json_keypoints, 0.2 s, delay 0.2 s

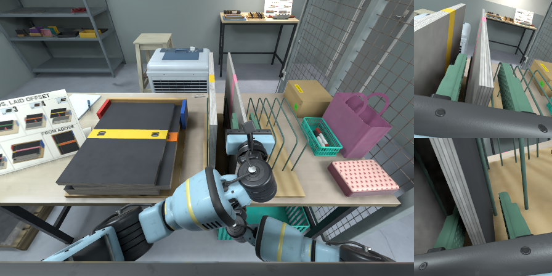R 518 -101 65, 100 0 0, 0 -100 -1, 40. L 517 -104 354, 100 0 1, 0 -100 0, 40. Base. Head 0 45. Camera 110 0 674, 71 0 -70, 0 -100 0
{"right": {"points": [397.9, -101.8, 64.3, 517.8, -71.3, 64.9, 518.0, -131.3, 64.1]}, "left": {"points": [397.3, -104.7, 352.9, 517.4, -134.4, 353.6, 517.2, -74.4, 353.7]}, "base": [0.0, 0.0, 0.000], "head": [0.001, 0.780]}

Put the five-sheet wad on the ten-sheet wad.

{"right": {"points": [414.5, -102.3, 64.6, 534.4, -71.8, 64.9, 534.6, -131.7, 64.1]}, "left": {"points": [413.0, -104.1, 352.4, 532.9, -134.2, 352.9, 533.0, -74.3, 353.1]}, "head": [-0.001, 0.780]}
